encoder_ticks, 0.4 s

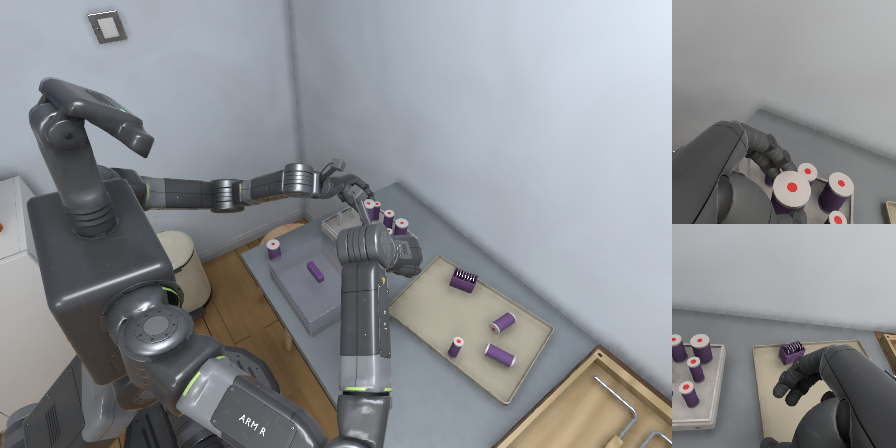R joints 86 69 -55 121 71 -79 79, 499 -261 220, 12 41 -90, 93 -36 -4, 37, tips 15 21 124, 24 73 125, 6 74 125, -10 40 66, -21 39 60. L joints 66 5 -51 97 8 -91 107, 614 -55 159, 42 -56 -72, -79 -61 1, 30, tips 15 -25 124, 24 -69 126, 6 -70 125, -10 -42 56, -22 -42 51. Torso joints 189. Base. Camera 118 -588 823, 42 56 -71, 80 -59 0
3027,2836,1417,3428,2856,1144,2952,37,15,21,124,24,73,125,6,74,125,-10,40,66,-21,39,60,2795,2104,1470,3154,2137,1011,3265,30,15,-25,124,24,-69,126,6,-70,125,-10,-42,56,-22,-42,51,189,0,0,2048

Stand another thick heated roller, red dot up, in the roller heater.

3027,2836,1417,3429,2856,1144,2953,37,15,21,124,24,72,125,6,73,125,-10,40,66,-21,39,60,2809,2055,1455,3060,2088,1028,3302,15,16,-37,121,23,-64,125,6,-64,123,-11,-42,56,-22,-42,51,189,0,0,2048
